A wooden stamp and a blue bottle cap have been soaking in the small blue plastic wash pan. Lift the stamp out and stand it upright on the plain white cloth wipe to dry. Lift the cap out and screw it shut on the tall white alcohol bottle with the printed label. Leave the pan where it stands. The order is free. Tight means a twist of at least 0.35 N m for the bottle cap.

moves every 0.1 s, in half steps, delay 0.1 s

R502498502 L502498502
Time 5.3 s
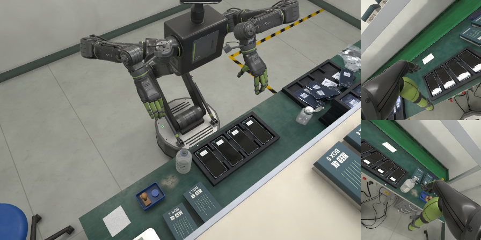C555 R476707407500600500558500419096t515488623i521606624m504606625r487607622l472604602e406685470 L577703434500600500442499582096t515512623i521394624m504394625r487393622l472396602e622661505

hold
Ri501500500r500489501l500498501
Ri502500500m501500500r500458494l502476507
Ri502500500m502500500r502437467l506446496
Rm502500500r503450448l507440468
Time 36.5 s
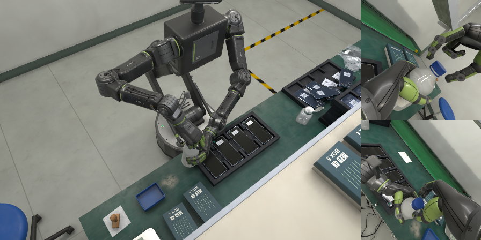C555 R516731377500600500585499448048t515515624i524578626m506579625r490540566l479539559e430694426 L510752375407509465465500594054t514497625i520428625m504427625r487421622l473416609e583742481

hold
hold
Lt501466498l499502500
hold
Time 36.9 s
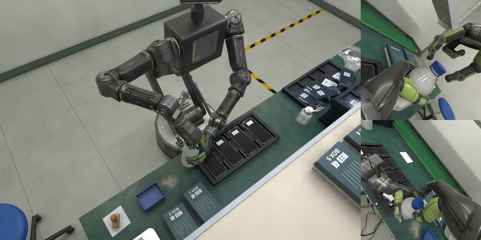C555 R516731377500600500586500449048t515515624i524578626m506579625r490540566l479539559e430694426 L510752375407509465465500594054t514497625i520428625m504427625r487421622l472416609e583742481

hold
hold
R502502502t500505500i500495500m500496500 Lr500508499l500503500
R504506502t500511500i500489500m500490500
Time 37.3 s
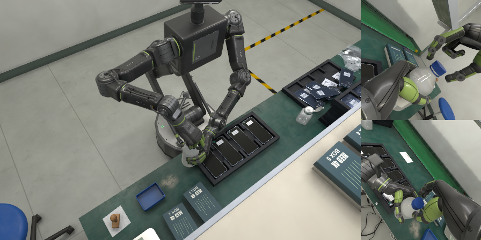C555 R516731377500600500586500448048t515515624i524578626m506578625r490540566l479539559e430694426 L510752375407509465465500594054t514497625i520428625m504427625r487421622l472416609e583742481

Rt500512500i500487500m500489500
Rt500511500i500489500m500488500
R500496502t500497500m500495500 Lr501508499l500503501
Rt501502499i499497499m501500500
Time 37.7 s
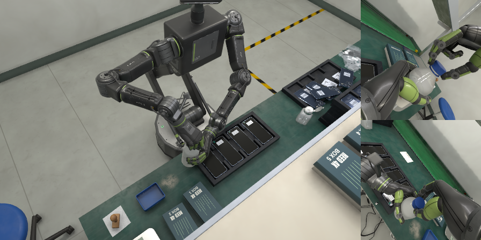C555 R516732377500600500586500448028t514524625i524567626m506566626r490540566l479539559e430694425 L510752375407509465465500594054t515497625i520428625m504427625r487422622l472417609e583742481

Rt502519495i498491497m500495497r500500499l500500499
Rt503535488i498485495m500488494r500500497l500500497 Ll500501500
Rt504537486i497482494m499485494
R502498504500502500500i497480493m499485494r500500497
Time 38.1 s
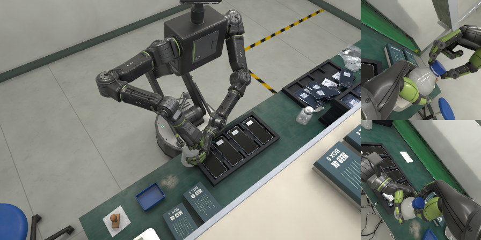C555 R516732376500600500586500448025t514525624i525566626m506565624r490540564l479540557e430694425 L510752375407509465465500594054t515497625i520428625m504427625r487422622l472417609e583742481

R502496504500510500500t505536486r500500497l501501498
R500496504500522500500t505536485i497479492l501501498
R500496502500538500500t506537484m500485493r500500497l500501498
R502498502500550500500
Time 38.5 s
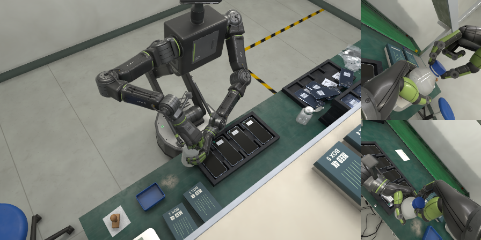C555 R516732377500600500579500438024t513526624i525566626m506565624r490540561l479540555e430694426 L510752375407509465465500594054t515497625i520428625m504427625r487422622l472417609e583742481

R504498504500556500500t507538484i496479492m500484493r500501497l500500498 Lt499466498i500523494l500502500
R502498504500558500500t507539483i496478492l500501498
R502498502500558502500t507537485i496479493e523480485
R502498502500558502500r499501498l500501498
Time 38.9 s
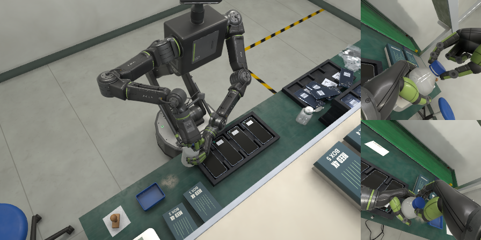C555 R516732377501600500546500411024t513526624i524565626m506565624r490541558l478541552e432692424 L510752375407509466465500594054t515497625i520428625m504427625r487422622l472418609e583742481

R502496504500560502500
R502498504500560502500t511535486i497482493m499485494r500501499e541472478 Lt498467498l501503500
R502498502500558502500t514534487i497483494m499486494r500502499
R500498502500556500500t516532488i497485494
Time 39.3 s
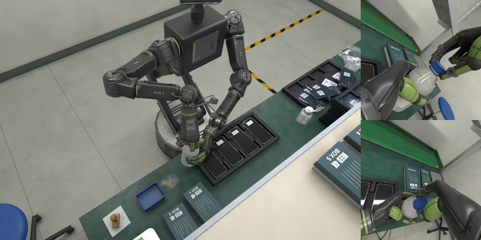C555 R517732377500600500504500400023t506526623i524563625m507566625r490542556l478542551e439687420 L510752375406509466466500594054t515497625i520428625m504427625r487422622l472418609e584742480

R500498502500546500500t517532489i497486495
R500498502502532502500t519531489
R500498502502516502500t520532488
Rt521532488
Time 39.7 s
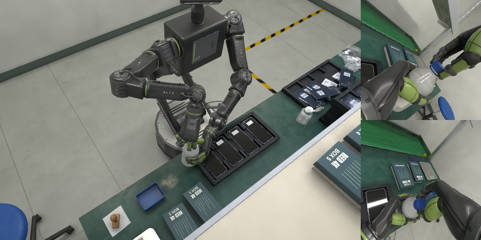C555 R517732377500600500476500403023t505526623i525562625m507566625r490543555l478542551e447683416 L510752375406509467466500594054t515497625i520428625m504428625r487422622l472418609e584741480

R500498502500504500500t522532488 Lt497467499r501508499l500503501
hold
Rt524532488
Lt497466498l501502500
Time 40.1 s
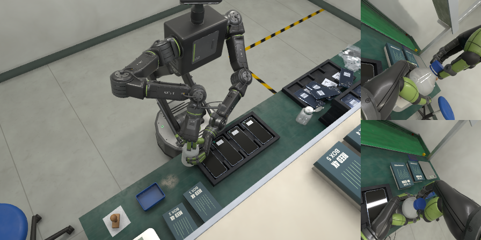C555 R517732377500600499475499403023t506526623i525562625m507566625r490543555l478542551e447683416 L510752375406509467467499594055t515498625i520428625m504428625r487422622l472418609e584741480

R500496502500512500500
R500496502500520500500
R500498502500524500500e518486495
R502498502500522500500t522534487i496486495m498484493
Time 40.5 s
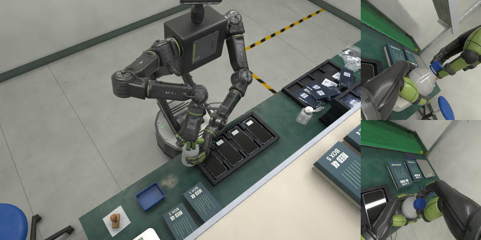C555 R517732377500600500468500405024t508526624i525562625m507566625r490543555l478542551e449683416 L510752375406509467467499594054t514497625i520428625m504428626r487422622l472417609e584741480

R500496502500516500500
hold
hold
R500496502500496500500t515527491i498489496m499487495
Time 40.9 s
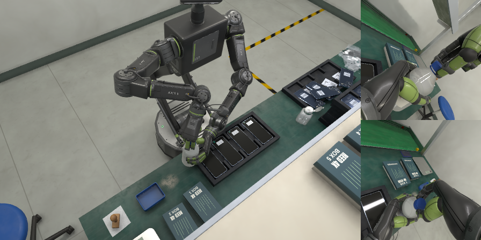C555 R517732377500600499461500408024t508525624i524562625m506566625r490543555l478542551e451681415 L510752375406509467467499594054t514497625i520428625m504428626r487422622l472417609e584740480

R500496502500486500500t507509499i499496499m500495499
R500498502500472500500t500499500i500501500m500501500
R500498504500460500500t500497500i500504500m500503500
R500498504500454500500t500496499i500506500m500506500 Li501523494l499503501
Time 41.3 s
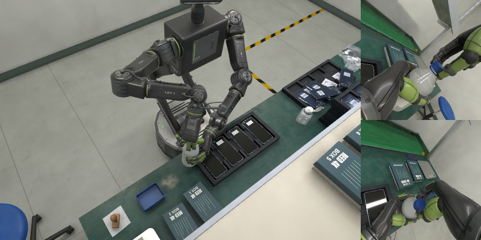C555 R517732377500600500477500403028t507523624i524563625m506567625r490543555l478542551e448682416 L510752375406509466466500594054t514497625i520428625m504427626r487422622l472417609e584741480

R502496504500454500500t504490499i500515500m500513500r500498504l500498504
R502496504500464500500t507491500i500512500m500508500l500499503
R502498504500476500500t506496500i500507500r500498507l501498506 Lt500466499i499522494l500502500
R502498504500488498500t503501500r500500504l500500503
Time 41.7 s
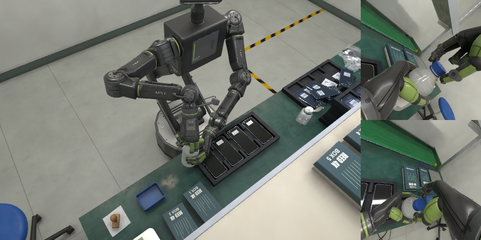C555 R517732377500600500507500400049t513513624i524577625m506578625r490541559l478541554e440686419 L510752375407509465465500594054t513497625i521428625m504428626r487422622l472417609e583742481

Rt501503500r500500502l500500503
R500496502r500500502l500500502
hold
Rr500500502 Lt501466499l499503500
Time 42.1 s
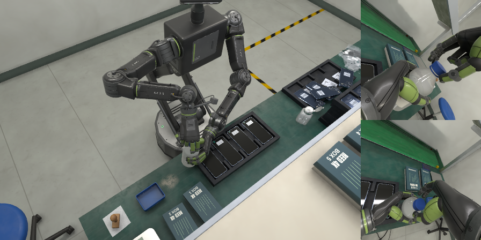C555 R517732377500600500510500401047t514516624i524577625m506578625r490541563l478540558e439687420 L510752375407509465465500594055t513498625i521428625m504428626r487422622l472417609e583742481

Rr500500502l501500501
hold
Rr500499501l500499501 Lt502465499l500504501
R500498504t501503500i500497500m500497500l500499501
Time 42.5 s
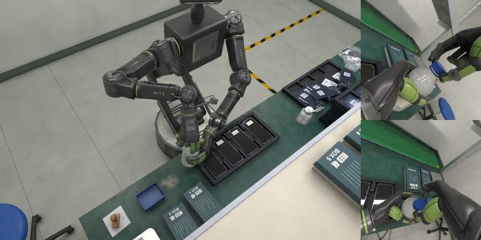C555 R517732377500600500510500400046t514516624i524577625m506578625r490541566l479540559e439687420 L510752375407509465465500594055t514498625i521428625m504428625r487422622l472418609e583742481

R496498504t501506500i499497500m500498500l500499500
R492498504t500503500i500498500m500497500 Ll500502500
Rt500508499i499496499m500496499r500500499l500500499
Rt500499500i500501500m500501500r500500501l500501500
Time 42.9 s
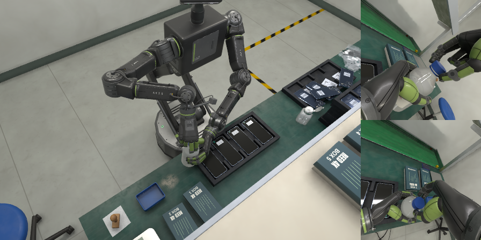C555 R516733377500600500510500400039t515520624i524574625m506575625r490540566l479539559e438688420 L510752375407509465465500594055t515498625i521428625m504428625r487422622l472418609e583742481

Rt501506500i500497500m500498500r500500499l500501499
Rt501513498i500494499m500494499r500500497l501501498
Rt502522494i499488498m500489497
Rt502521494m500491497r500500497l501501498
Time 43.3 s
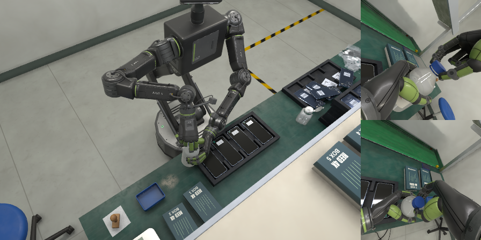C555 R516733377500600500510500401029t515526623i523570624m506570624r490540564l479540558e438688420 L510752375407509465465500594055t516498625i520428625m504428626r487423622l472418609e583742481

Rt502521494i499488498m500492498r500500497l500500498
Ri499487497l500500498
Rt503522493i499486497m500492498r500500497l500500498 Lt498466498r501508498
Ri498487497l500501498
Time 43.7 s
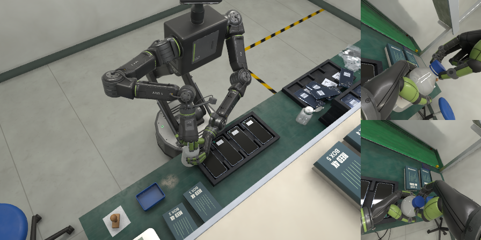C555 R516733377500600500510500401025t515527623i524569625m506566623r490540561l479540555e438688421 L510752375407509466465500594055t517498625i520428625m504428626r487423622l472418609e583742480

Rt503523493r500501497l500501498
Rl500501498 Lt497474500i500517496m500509497r500506499
Lt499492501i500506499m500503499r500502500l500501500
Rr500501499l500501498 Lt500501500i500499500m500499500r500499500l500499500
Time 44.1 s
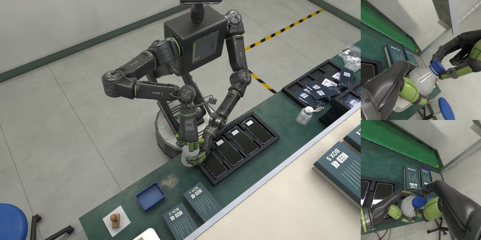C555 R516732377500600500510500400025t515527624i524569625m507566624r490541558l478541552e438688421 L510752375407509466465500594055t516497625i520427625m504427626r487422622l472418609e583742481

Lt500503500i500498500m500497500r500497500l500497500
Lt500504500i500496500m500496500r500495500l500495500
Rm499493498r499501499 Lt499511498i500473499m501475499r501478500l500484496
Lt499512497i501464496m500473501r501476500l500481493
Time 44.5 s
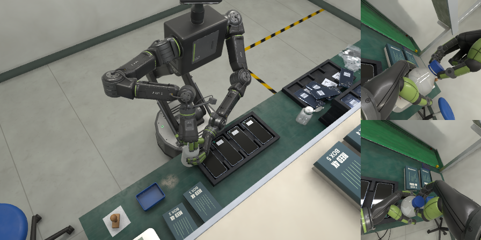C555 R516733377500600500510500400025t515528624i524569625m507566624r490542557l478542551e438688420 L510752375406509466465500594066t516503625i520422626m504423626r487417622l472413609e583742481

Lt499508498i501475497m500475499r500483499
Li501494499m500489499r500492499
Li500503501
Lt500499501i500503501
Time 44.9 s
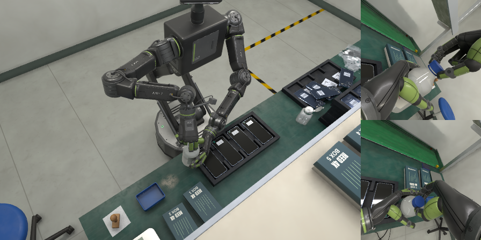C555 R516733377500600500510500400025t515528624i524570625m506566624r490542556l478542551e438688420 L510752375407509465465500594096t515513622i521392623m504394625r488395622l472398604e583742481

Lr500499500
hold
hold
Ri498485496m500492497r500501500
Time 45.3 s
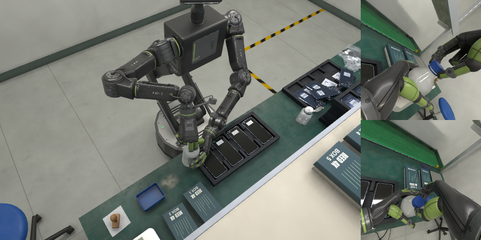C555 R516733377500600500510500400025t515528624i524570625m506566624r490542556l478542551e438688420 L510752375407509465465500594096t515512623i521394624m504394625r488393622l472398603e583742481

hold
hold
hold
R500496502 L502496504
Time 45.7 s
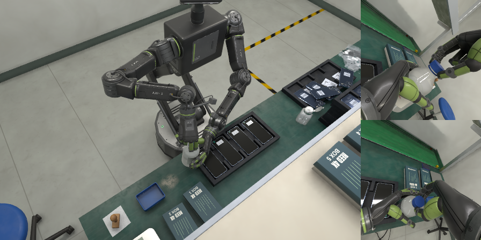C555 R516733377500600500510500400025t515528624i523569625m506566624r490543556l478542551e438688420 L510752375407509465465500594096t515512623i521394624m504394625r488393622l472398603e583742481

R492496498500502500500 L512490507
R485496489500504500500 L523482511
R475502483500508500500 L537472518
R471510480500510502500 L549466523
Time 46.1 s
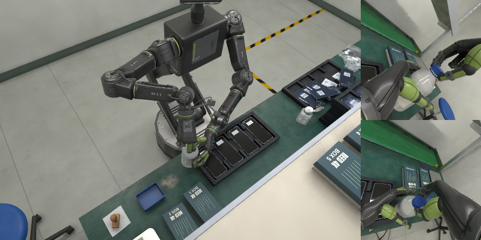C555 R513733375500600500508500400025t515528624i523569625m506566624r490543556l478542551e437689421 L514750376407509465465500594096t515512623i521394624m504394625r488393622l472398603e586742481

R479522485 L555464523
R488530493498502500500e492506506 L555462523e561482514
R496530500 L553462525e559478513
R500522504 L551464525e555476513
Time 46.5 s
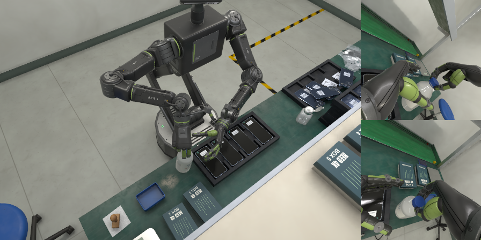C555 R509739371500600500504500400025t515528624i523569625m506566624r490543556l478542551e435691422 L526743380407509465465500594096t515512623i521394624m504394625r488393622l472398603e599742485

R500516504 L541470518e543478513
R500512502 L527480514e528482506
R500504502 L514488509e514490503
Le504494500
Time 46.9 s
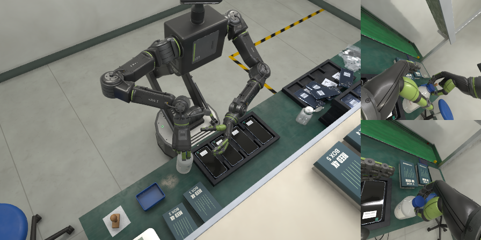C555 R509743371500600499504499400025t515528624i523569625m506566624r490543556l478542551e435692422 L534737384407509465465500594096t515512623i521394624m504394625r488393622l472398603e609738488

hold
hold
hold
hold
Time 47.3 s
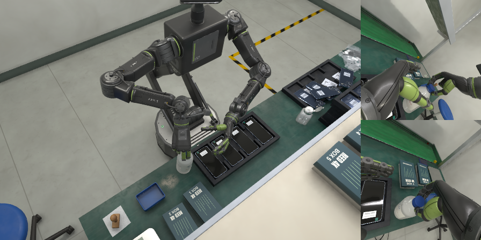C555 R509743371500600499504499400025t515528624i523569625m506566624r490543556l478542551e434691422 L534737384407509465465500594096t515512623i521394624m504394625r488393622l472398603e609737488

Rt502511497i499492498m500496498
Rt499500500i500499500m500499500
Rt500498500i500502500m500502500
Rt500497500i500505500m500504500
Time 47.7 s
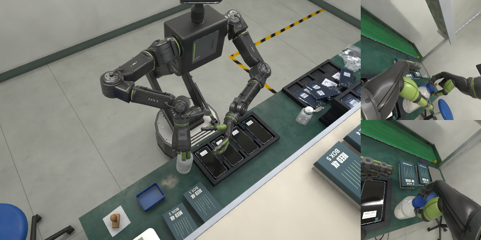C555 R509743371500600499504499400027t515526624i523570626m506566624r490543556l478542551e435691422 L534737384407509465465500594096t515512623i521394624m504394625r488393622l472398603e609737488

Rt500490500i500511500m500512501r500499502l500499501
Rt501487500i500509500m500512501r500500504l501498505
Ri500504500m500508501r500499504l500499503
Rt500496500r500497504l501498505
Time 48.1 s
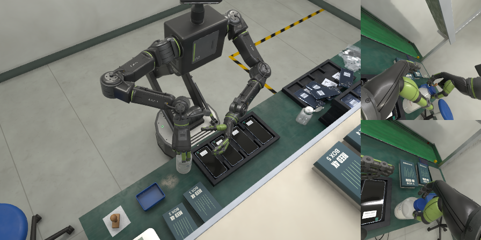C555 R509743371500600500504500400049t515515624i523580626m506578625r490542559l478541554e435692422 L534737384407509465465500594096t515512623i521394624m504394625r488393622l472398603e609737488

Rt500500501r500498504l500500503
Rr500498503
R500490502t500501500m501500500r500500502l500500502
R500476502r500500502
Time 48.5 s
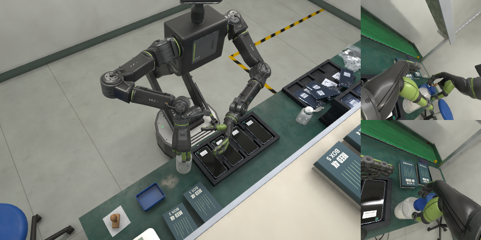C555 R509743371500600500504500400051t515513625i523579626m506579625r490540564l478540557e435692422 L534737384407509465465500594096t515512623i521394624m504394625r488393622l472398603e609737488

R500456506
R495440510r500501502l501500501
R489430517
R485426525l501499501
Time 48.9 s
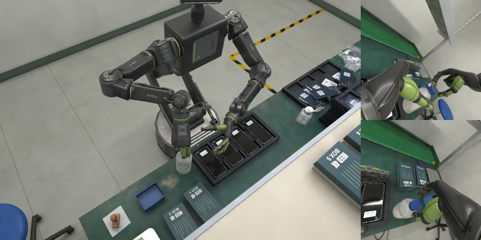C555 R508733373500600500504500400050t515514624i523579626m507579625r490540566l479540559e434690423 L534737384407509465465500594096t515512623i521394624m504394625r488393622l472398603e609737488

R484436527
R487454521
R491474514
R498488508
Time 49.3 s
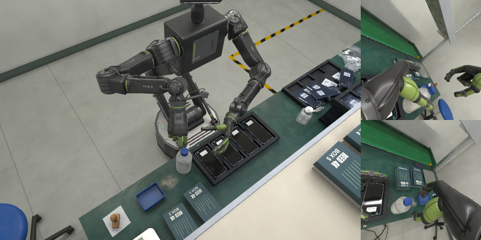C555 R505721377500600499504499400050t515514624i523579626m507579625r490540566l479539560e432689425 L534737384407509465465500594096t515512623i521394624m504394625r488393622l472398603e609737488

hold
hold
hold
hold
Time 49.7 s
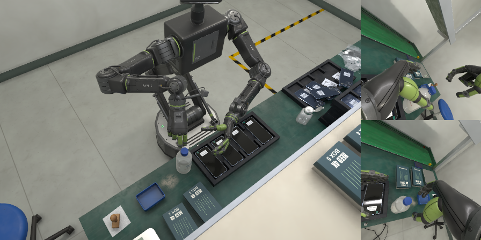C555 R505721378500600500504500400050t515514624i523579626m507579625r490540566l479539560e431689425 L534737384407509465465500594096t515512623i521394624m504394625r488393622l472398603e609737488

hold
hold
hold
hold
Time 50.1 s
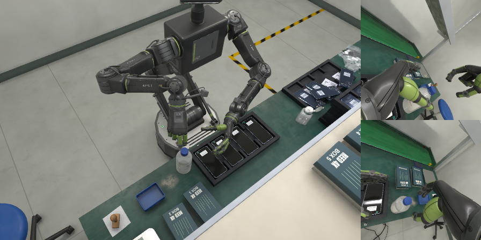C555 R505721378500600500504500400050t515514624i523579626m507579625r490540566l479539560e431689425 L534737384407509465465500594096t515512623i521394624m504394625r488393622l472398603e609737488

hold
hold
hold
hold
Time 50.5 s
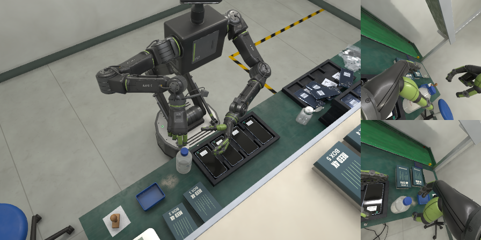C555 R505721378500600500504500400050t515514624i523579626m507579625r490540566l479539560e431689425 L534737384407509465465500594096t515512623i521394624m504394625r488393622l472398603e609737488

hold
hold
hold
hold
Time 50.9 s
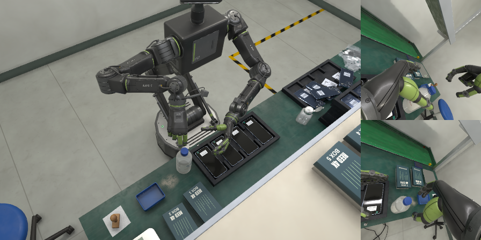C555 R505721378500600500504500400050t515514624i523579626m507579625r490540566l479539560e431689425 L534737384407509465465500594096t515512623i521394624m504394625r488393622l472398603e609737488

done
